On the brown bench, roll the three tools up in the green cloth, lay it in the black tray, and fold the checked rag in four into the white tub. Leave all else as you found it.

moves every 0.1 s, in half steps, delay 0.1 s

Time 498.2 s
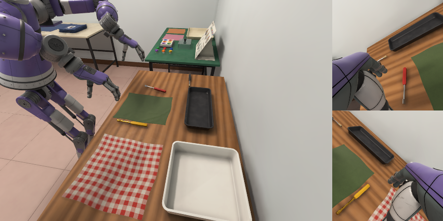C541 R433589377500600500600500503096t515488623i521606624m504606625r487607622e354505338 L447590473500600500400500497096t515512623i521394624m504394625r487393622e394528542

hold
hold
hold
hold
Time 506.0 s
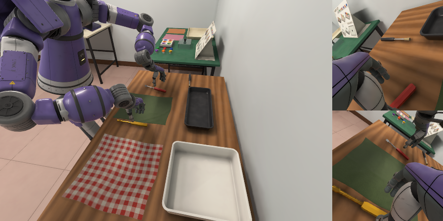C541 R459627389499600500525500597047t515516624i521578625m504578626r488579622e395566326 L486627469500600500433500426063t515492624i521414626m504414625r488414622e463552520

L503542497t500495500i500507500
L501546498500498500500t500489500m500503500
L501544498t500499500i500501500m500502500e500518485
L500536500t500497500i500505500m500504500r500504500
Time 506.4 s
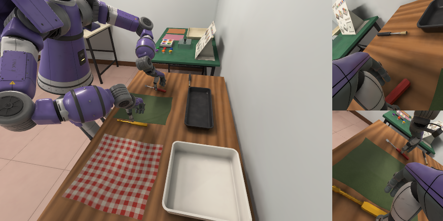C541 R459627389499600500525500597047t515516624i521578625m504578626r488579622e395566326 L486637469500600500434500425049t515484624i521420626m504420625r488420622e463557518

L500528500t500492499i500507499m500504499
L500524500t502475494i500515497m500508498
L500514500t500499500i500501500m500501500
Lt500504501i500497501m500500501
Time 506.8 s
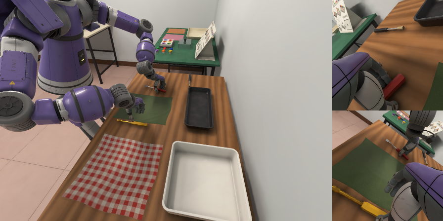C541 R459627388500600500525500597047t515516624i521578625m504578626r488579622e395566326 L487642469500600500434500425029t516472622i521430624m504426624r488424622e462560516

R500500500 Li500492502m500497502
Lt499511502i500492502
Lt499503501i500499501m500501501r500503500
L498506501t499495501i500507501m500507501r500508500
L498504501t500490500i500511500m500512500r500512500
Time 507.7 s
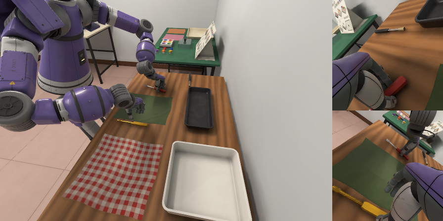C541 R458627389499600500525500597047t515516624i521578625m504578626r488579622e395566326 L487641469501600500434501425017t515469624i521435626m504438626r488437622e462560516

Lt504465483i499524491m500510496
Lr501507497
Lm501510496r501508497
hold
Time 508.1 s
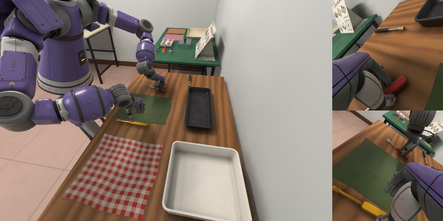C541 R458627389500600500525500597047t515516624i521578625m504578626r488579622e394566326 L487642469501600500434501425013t516465623i522437625m504438624r488440622e462560516

Lr500506498
hold
L498502499
L498492499
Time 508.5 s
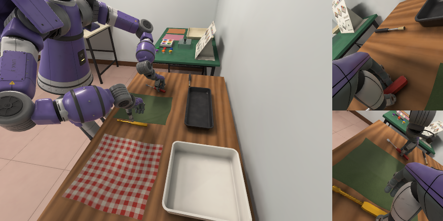C541 R458627388500600500525500597047t515516624i521578625m504578626r488579622e394566326 L487642469501600500434501425013t516465623i522437625m505439624r487441622e462560516

L499476498
L496452495500504500500
L491440488500508500500e510468508
L479456475500518500500
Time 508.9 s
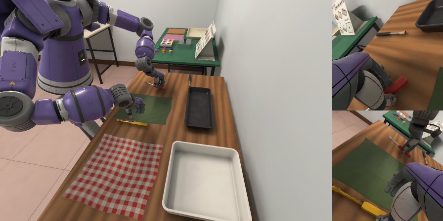C541 R459627389500600500525500597047t515516624i521578625m504578626r488579622e394566326 L486634468500600500432500426013t516466623i523437625m505439624r487441622e463558517

L469480461501526502500r501507497
L462496452501532502500
L459500449500534500500
L457502448500534500500e509506466
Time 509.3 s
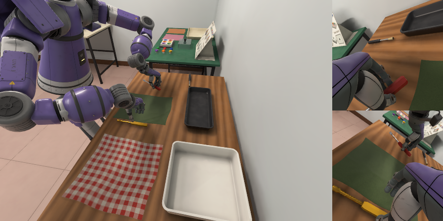C541 R458627388499600500525500597047t515516624i521578625m504578626r488579622e394566326 L479630459500600500419500442013t516466623i523437625m505439624r488441621e465555515

L458502447500536500500e511502464
L459502449500536500500e509504464
L457502450498534501500e506506463
L457502448498534501500
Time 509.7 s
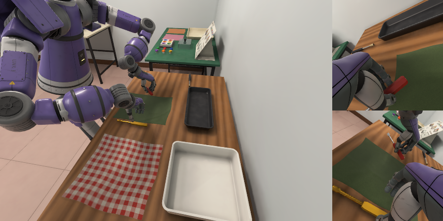C541 R458627388499600500525500597047t515516624i521578625m504578626r488579622e395566326 L469630447500600500406500466013t516466623i523437625m505439624r488441621e467557507

L458502447500536500500
L459504449501536502500
L457502448501536502500e504502455
L457502448500536500500e503500451
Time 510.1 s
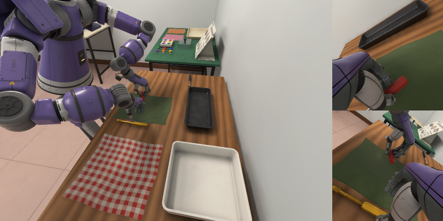C541 R458627388499600500525500597047t515516624i521578625m504578626r488579622e394566326 L460631436500600500400500492013t516466623i523437625m505439624r488441621e468558498

L458502447498536501500e502500454
L459502449498534501500
L463506454500530500500e493516469
L469526463500524500500e480542489
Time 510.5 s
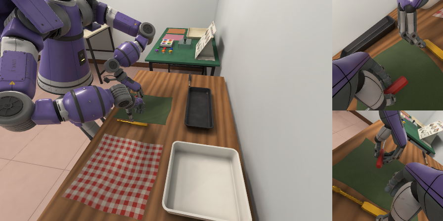C541 R458627389499600500525500597047t515516624i521578625m504578626r488579622e394566326 L451631424500600500402500519013t516466623i523437625m505439624r488441621e468559488

L481546476498516501500e473556507
L491546490498508501500e477544508
L498530499500502500500e487520504
L500518500
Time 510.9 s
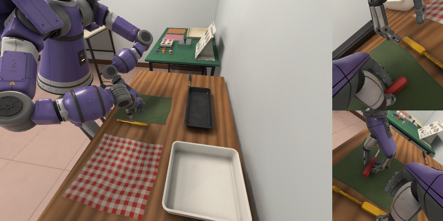C541 R458627389500600500525500597047t515516624i521578625m504578626r488579622e395566326 L448640420500600500404500529013t516466623i523437625m505439624r488441621e464568487

hold
hold
Lt504464482i497525490m500511496r500505498
R500502500t500503500i500498500m500496499r500497500 Lt504465483i497524490
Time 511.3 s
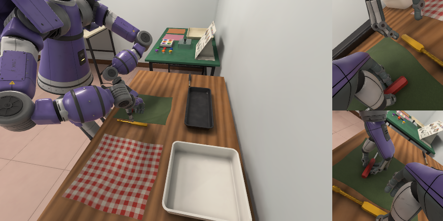C541 R458627388499600500525500597047t515516624i521578625m504578626r488579622e394566326 L448641420500600500404500529013t516466623i522437625m505439624r488441621e463569487

R500508500t500505500i500495500m500494499r500495500 L500498500t502478491i499514495m500502498r500497500
R499516498500502500500r500495500 Lt499505501i501494500m500486501r499483502
R499530498t500504500i500496500m500495500r500495500 L500498500t498525501i502481500m500479501r499477502
R498542499500504500500t500503500i500496500r500495500 L500496500t499530501i502479500m500481501r500477500
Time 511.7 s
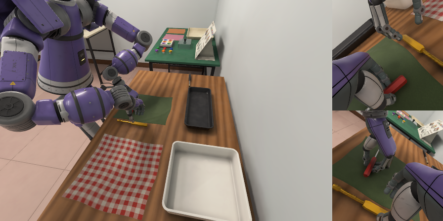C541 R458630388499600500526500597038t515520624i521573625m504573625r488574622e394567326 L448641420500600500404500529018t516466623i519433626m504432625r487433622e463569487

R498546499t500503500 L500494500i502482499m500485500r501485499
R499544498498502499500t500504500 L500494500t500510500i502493500m500493500
R500534500t501516497i500492499m500495499 Lt500502500
R498522501500502500500t500501500i500500501m500499500 Lt500499500
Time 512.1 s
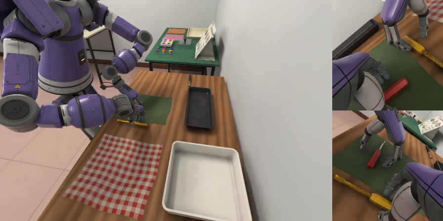C541 R458640388500600500528500596031t515524624i521570625m504570625r488570622e394571328 L448640420500600500404500529065t515494624i521414625m504414625r488414622e463568487

R500510500t501510498i500494499m500497499
Rt499492502i500504501m500502501
hold
hold
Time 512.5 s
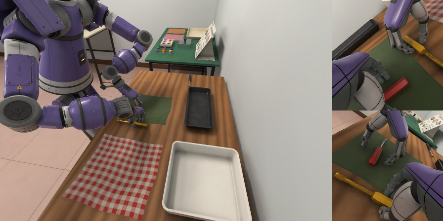C541 R458642388499600500529500596021t516531623i521566625m504568625r488570622e394572329 L448640420500600500404500529063t515493624i521414626m504414626r488414622e463568487

Rt500502500i500498500m500497500r500497500 L500488500
Rt500510500i500491500m500491500r500491500 L502472501
R499502498t501505500i500495500m500496500r500493500 L510456506
Rt502517495i500491497m500496498r500494500 L520448511e519464516
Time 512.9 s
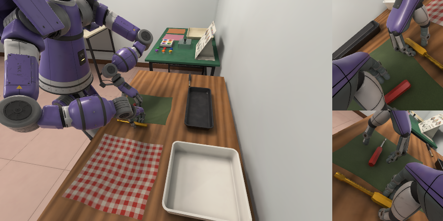C541 R458641388500600500529500596023t515528625i521566626m504566626r488567622e394572329 L448637420500600500404500529063t515492624i521414626m504414626r488414622e464567488

Rt504530487i499483493m500492496r500495500 L532462526e520460534
Rt505539481i499478491m500488495 L549480543e516462558
Rt504535482i499477491r501493497 L564492559500498500500e509460578
Rr501492497 L575498569e502454591
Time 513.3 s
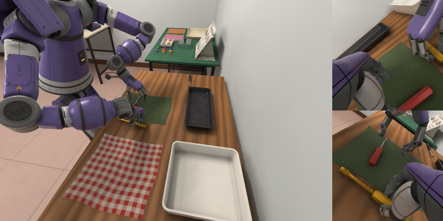C541 R458642388499600500529500596013t516535623i521563625m504562624r487561622e393572329 L455629426500600500404500529063t515492624i521414626m504414626r488414622e468559496

L577500570e493454589
Ri499476490r500495498 L578500572500498500500e486456587
L578500574e481458580
L579500576e477460575
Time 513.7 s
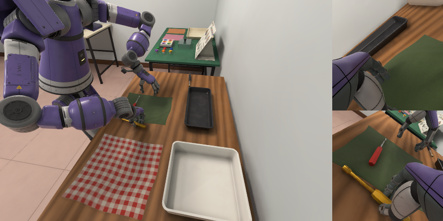C541 R458642388500600500529500596012t518535623i522563625m503561624r488559621e393572329 L474628443500600500404500528063t515492624i521414626m504414626r488414622e466550515

L578500574500498500500e476464563
Rt501535482 L578500574e476468554
R500502500 L578500574e475472546
L578500572500498500500e479476537
